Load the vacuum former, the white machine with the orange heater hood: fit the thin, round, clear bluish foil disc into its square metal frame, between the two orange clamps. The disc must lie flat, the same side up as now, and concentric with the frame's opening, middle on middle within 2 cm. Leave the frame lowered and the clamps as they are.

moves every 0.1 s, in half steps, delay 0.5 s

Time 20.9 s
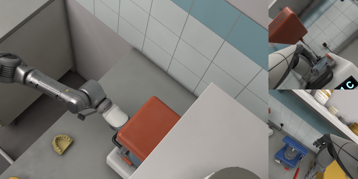C566 R416703235500600500576500435104t509490633i525612635m507613635r489613631e331669191 L521811336556573460451568554017t516468635i525434635m506434635r489434631e399800401

L451454532t499504500i500495500m500495500r500495500
L467464522t500501500i500498500m500498500r500499500
L478476513t499504500i500496500m500496500r500496500
L488488507
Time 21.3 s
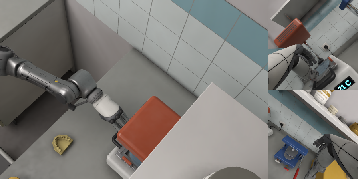C566 R417703234499600500576500435104t509490633i525612635m507613635r489613631e331669191 L512802343556573460451568554026t515472635i525430635m506430635r489429631e391799408

hold
L496496500
hold
hold
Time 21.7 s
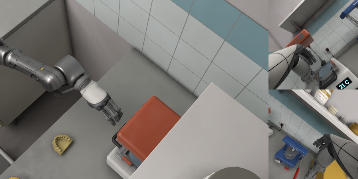C566 R416703235500600500576500435104t509490633i525612635m507613635r489613631e331669191 L502792350556572460451568554033t515474634i525425635m506425635r489424631e383795416

hold
hold
hold
hold
